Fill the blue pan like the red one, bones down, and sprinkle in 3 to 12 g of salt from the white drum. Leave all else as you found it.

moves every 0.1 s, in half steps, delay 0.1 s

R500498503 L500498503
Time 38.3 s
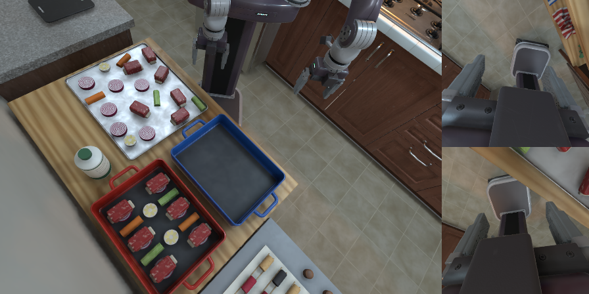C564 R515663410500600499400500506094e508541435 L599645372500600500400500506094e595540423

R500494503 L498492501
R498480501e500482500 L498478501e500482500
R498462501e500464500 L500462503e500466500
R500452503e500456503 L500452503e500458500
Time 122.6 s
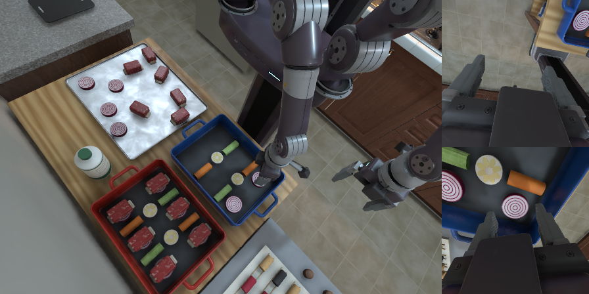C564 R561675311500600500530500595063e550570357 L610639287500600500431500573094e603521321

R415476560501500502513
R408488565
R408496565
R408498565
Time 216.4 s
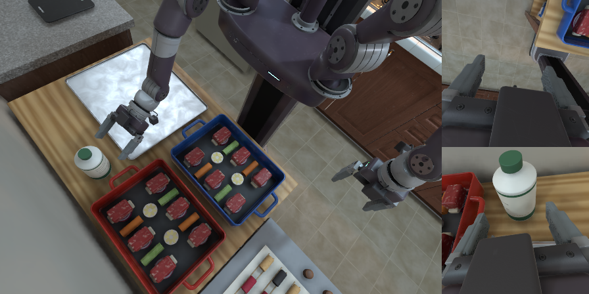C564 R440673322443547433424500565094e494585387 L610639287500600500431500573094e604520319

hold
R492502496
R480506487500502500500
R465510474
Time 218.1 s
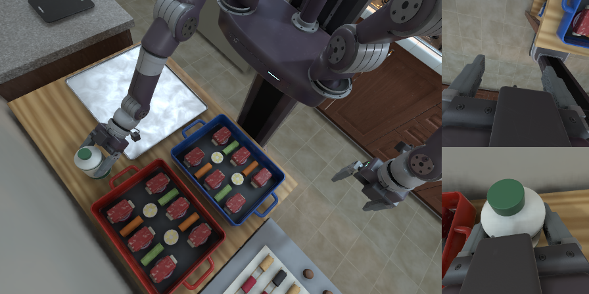C564 R426678308442547433424500566077e488598381 L610639287500600500431500573094e604520319

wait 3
R501498504
hold
hold
R500498503
hold
R500496503 L498498504500500500460
R500486503 L487498510500500500460
R502472503 L472498519500500500460
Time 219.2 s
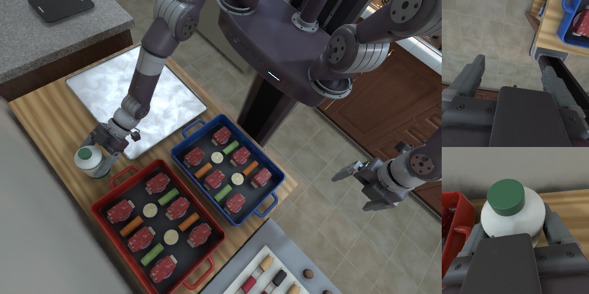C564 R426678309442547433425500566077e488598381 L610639287500600500431500573094e604520319

R514462515500496500500 L446498531500500500486
R530458530500492500500 L422496542498498501500
R547464545500482500500 L408496550498496501500
R565476556500472500500 L401498555500496500500
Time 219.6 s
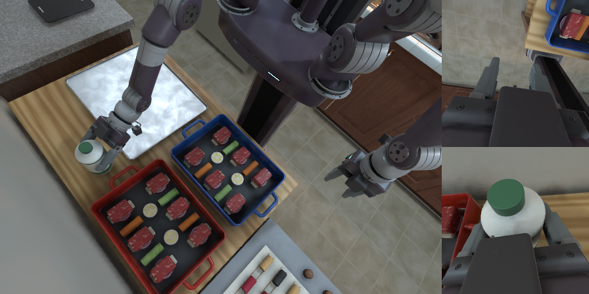C564 R429671312444547432423500564077e490589384 L598639292501600500431500572051e597519322

R576490563499466498500 L400498554501494502500
R578496563499464498500 L400498554500494503500
R581498564499464498500 L400498554500494503500e448502534
R580500565499464498500 L399498552501494502500
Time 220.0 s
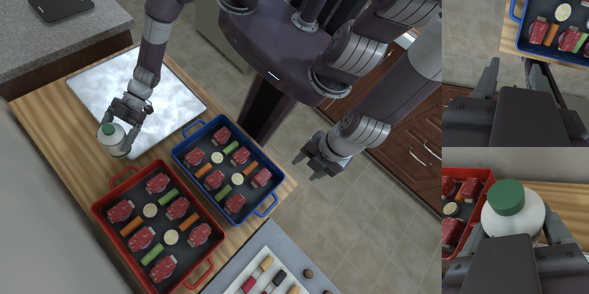C564 R444668325461547421410499544077e490579393 L576639303501600499428501569051e584517328

R580500565497464500500e483486541 L400498554502494503500
R580498565497464500500e478486537 L397498553501494504500e447502526
R573498560499468498500e481488535 L400500551501494504500e450508530
R566498553499474498500e482490529 L400500551501494502500e450512530
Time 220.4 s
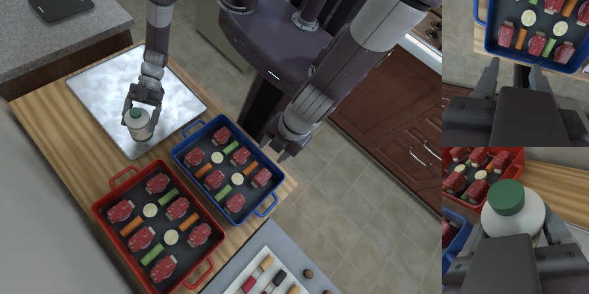C564 R460668340483547414402499519077e487575402 L554639314501600499425501566051e571517334

R549496541499484498500e485492519 L399498552501494502500e446512528
R529498525 L397500553502494503500e448514527
R514498512500498500500 L397500553502492503500e448516527
L400500551502492503500e449520526
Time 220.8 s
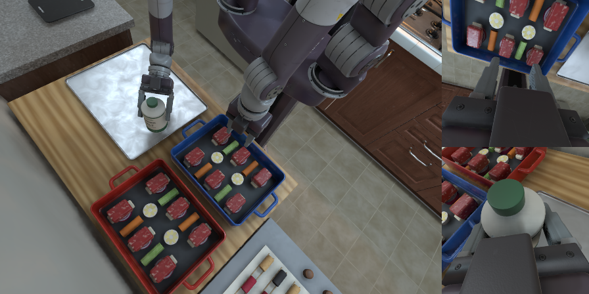C564 R470668349494547412400500507077e485573406 L531639325501600499422502562051e560520341

R504500502 L400498551501494504500e451524528
L399498552500494503500
L399498552501494502500
L400500554502494503500
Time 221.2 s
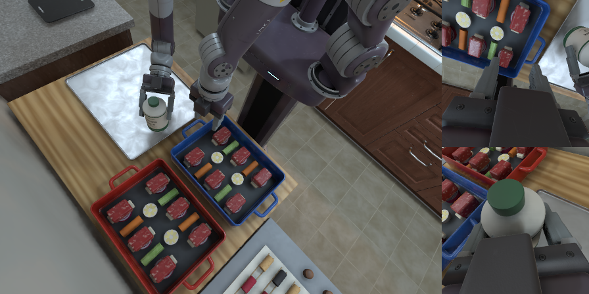C564 R471668350494547412400500507077e485573407 L509639335501600499418501558051e548526347

L399500552502494503500
L400498551501494502500
L405498547
L413500544500498503500
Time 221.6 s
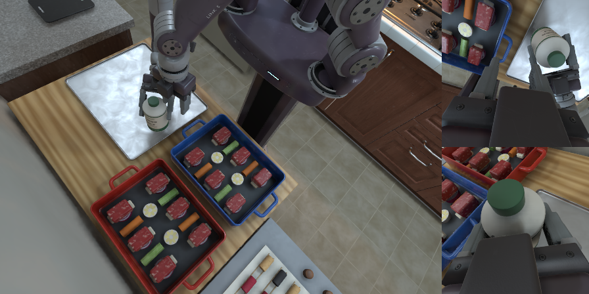C564 R471668350494547412400500507077e485573407 L487639346501600500416501554051e537534353

L437500533
L462498519
R504496499 L483496508502500503500
L497498502
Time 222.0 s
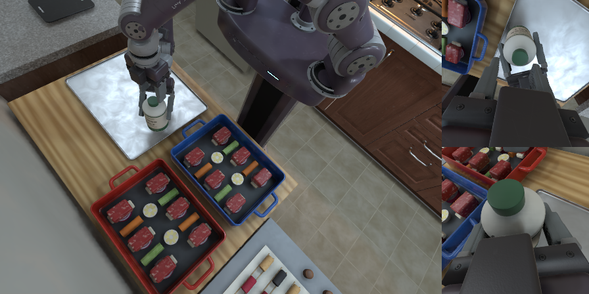C564 R471668350494547412400500507077e485573407 L472639353501600499415501553051e529543357

hold
hold
hold
hold
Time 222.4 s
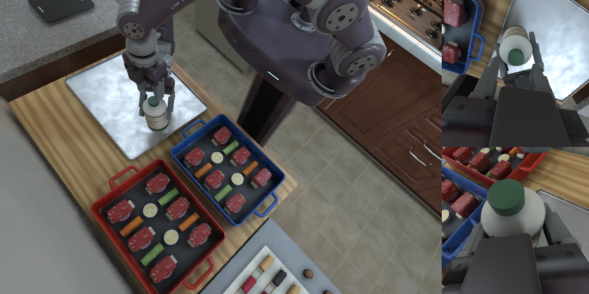C564 R471668350494547412400500507077e485573407 L471639354500600500415500553051e529543357

R503498498 L503498498
hold
R504498499
L504498499
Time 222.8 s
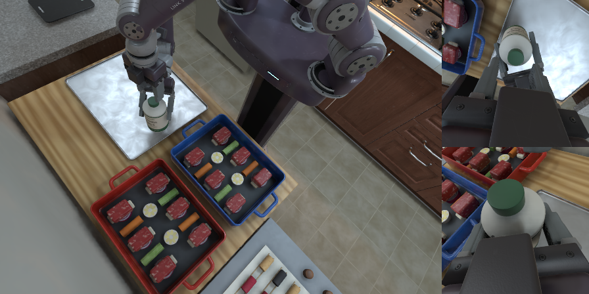C564 R471668349494547412400500507077e485573406 L471639353500600500415500553051e529543357

hold
hold
L505508506
L506522511
L507540510
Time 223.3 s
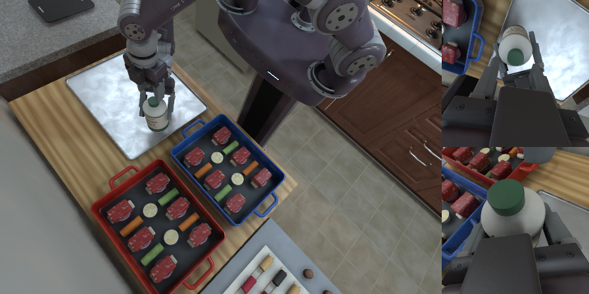C564 R471668349494547412400500507077e485573406 L471641354500600500415500553051e529543357

L505550506
L504540502
L503526500
L503510500
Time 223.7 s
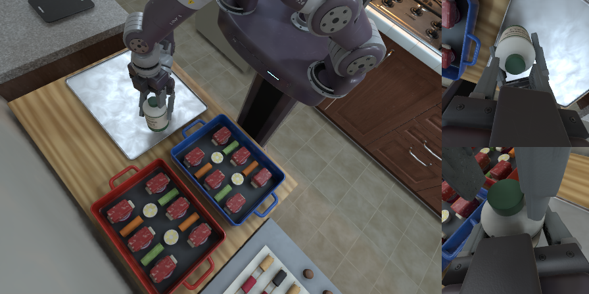C564 R471668349494547412400500507077e485573406 L472650355500600500415500553051e526549358

L504502499
hold
L503498500500500500460
L503498500500500500460
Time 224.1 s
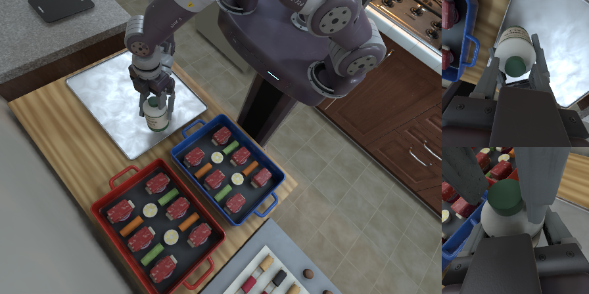C564 R471668349494547412400500507077e485573406 L472651355500600500415500553051e525549357

L503498500500500500461
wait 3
L503496500
L502492499
L502486499
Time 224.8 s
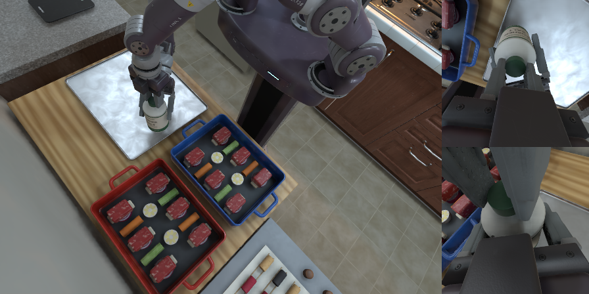C564 R471668349494547412400500507077e485573406 L472651355500600500415500553032e525550358

L503484500
L504486499
L503486500
L503486500
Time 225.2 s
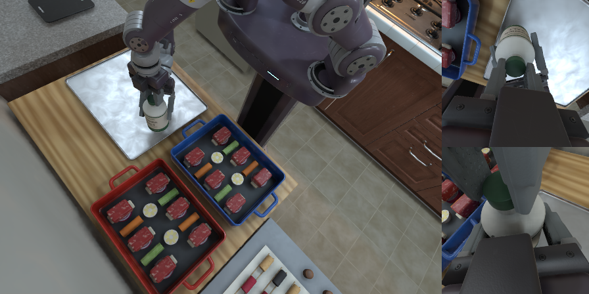C564 R471668349494547412400500507076e485573406 L472648355500600500415500553032e526548357

L503488500
L504488499
L504490499
hold
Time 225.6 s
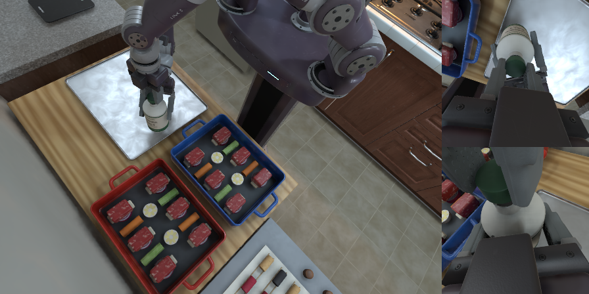C564 R471668349494547412400500507077e485573406 L472646355500600500415500553032e527547358

L503498500
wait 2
L506490498
L511480494
L529476483
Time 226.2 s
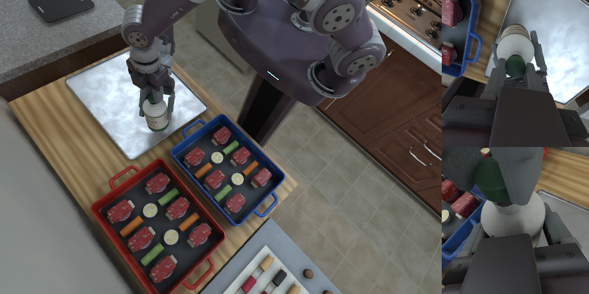C564 R471668349494547412400500507077e485573406 L472645355500600500415500553032e527546358

L554476469
R508490497499498506500 L574482456500504500500
R514480492498494511500 L587492449500508500500
R523466485499490518500 L593498447499510498500
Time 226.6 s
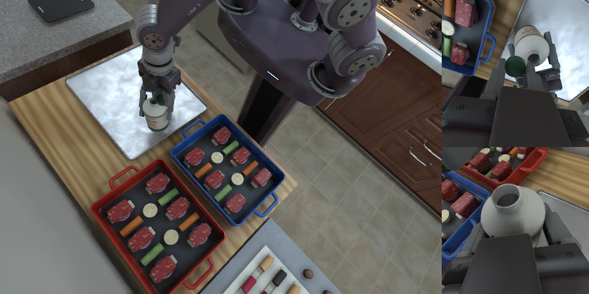C564 R471667349494547412400499506077e485572406 L482641349499600500416499554032e534537354

R535456476498486527500e520466480 L593500444499512498500e522484486
R543460470497482532500e522470473 L595500443499514498500e540470470
R546472468497480532500e523482470 L595500443500514500500e543470467
R550482467497480532500e523492470 L593500444499514498500e541476468
